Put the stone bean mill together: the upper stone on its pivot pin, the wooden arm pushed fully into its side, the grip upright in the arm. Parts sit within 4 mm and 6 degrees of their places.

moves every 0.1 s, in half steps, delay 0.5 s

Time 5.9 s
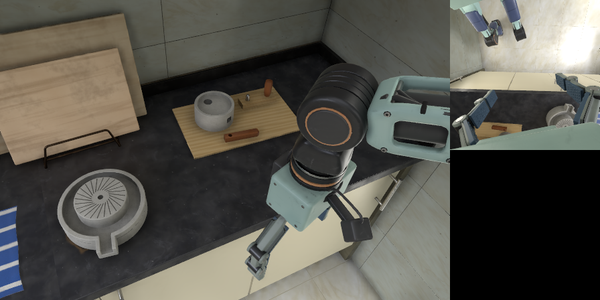C548 R528628317500600501426500433138e604541274

hold
B504500500
B514500500
B527500500
B540500500
B550500500
B557500500
B561500500
B562500500
B561500499
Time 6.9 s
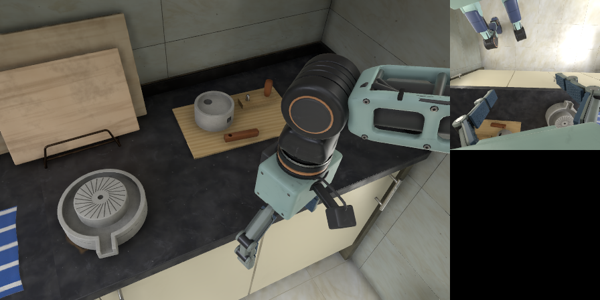C548 R522628324499600501426500433138e598541282

B554499499
B546499500
B536500500
B524500500
B511500500
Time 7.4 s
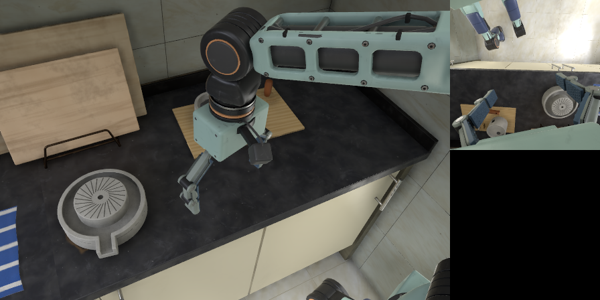C548 R499628349500600500426500433138e575541306

hold
hold
hold
hold
hold
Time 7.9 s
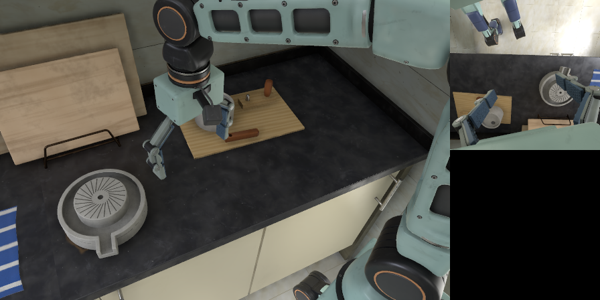C548 R488628362500600500426500433138e564542320

R508508521500502500495
R516516548500506500484
R525526577500508500500
R530532596500510500478
R536536609500512500500
R538538617500514500481
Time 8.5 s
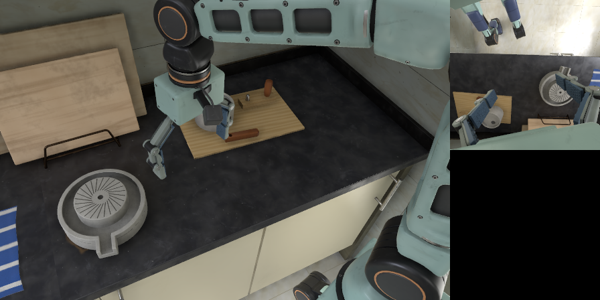C548 R488628362500600501426500433138e564542319

R539538616500514500500
R539540621503514501481
R538540619503512501500
R538540619502512499481
R539540621502514499500
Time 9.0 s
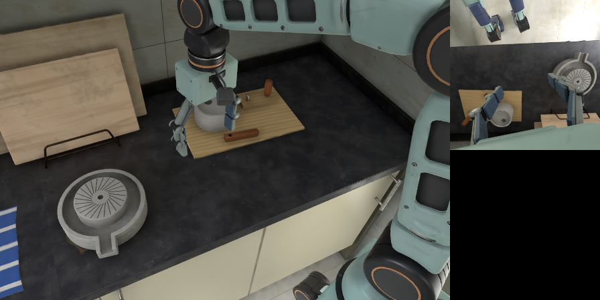C548 R496636386500600500420500440108e558544330

R539540621503514501481
R540538618503514501500
R538538619503514501482
R537540620502512499500
R538540619500512500483
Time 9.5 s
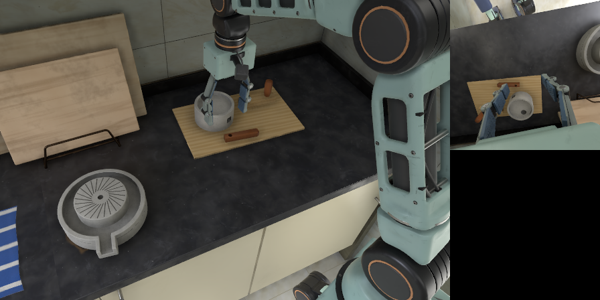C548 R507647419500600499413500450075e550553350

R534536610501512502500
R532532600503512501491
R522524576504508500500
R516518552503506501500
R506506526
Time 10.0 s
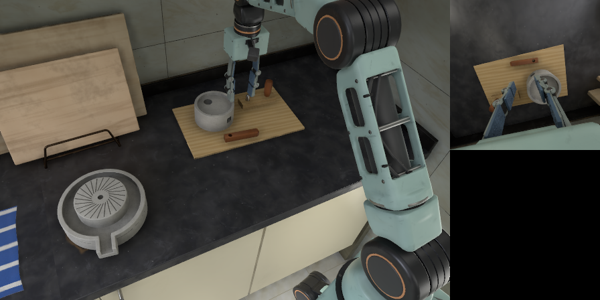C548 R518658451501600499408500461047e548572374

R500502509
hold
hold
hold
R498518501
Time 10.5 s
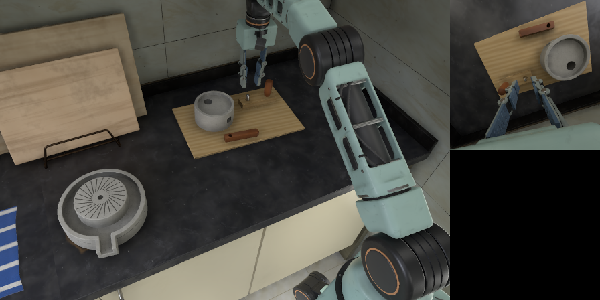C548 R525665471500600499405500469034e550590388

R495538503500500500496
R494552501
R496552500500500500493
R498546501
R500538500
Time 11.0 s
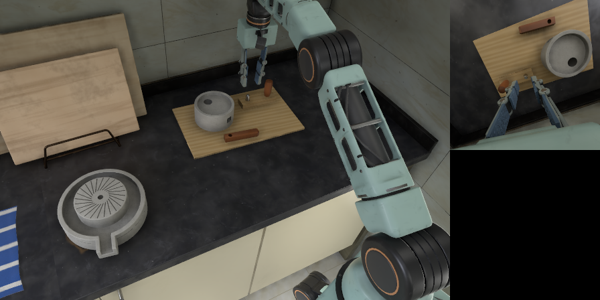C548 R525665473500600500405500469034e550592388

R500520500
hold
hold
R500500500500500500474
hold
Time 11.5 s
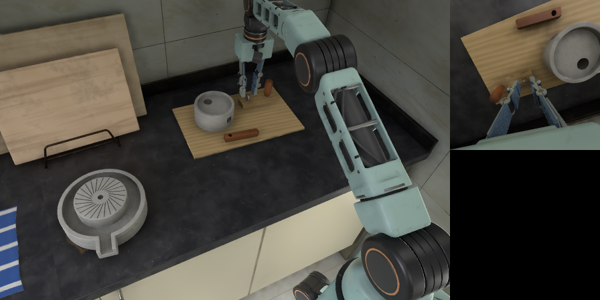C548 R524677473500600499405500469025e549595390

hold
hold
hold
hold
hold
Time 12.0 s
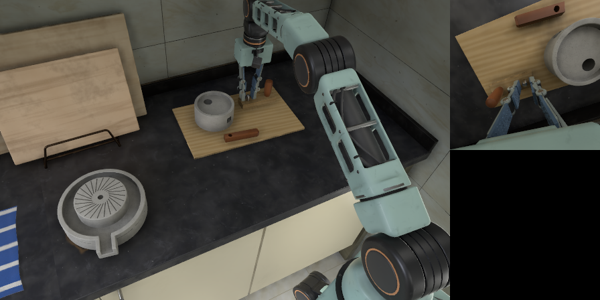C548 R524680473500600500405499469015e548595390

hold
R500474500
R496448495
R480428476
R461420454
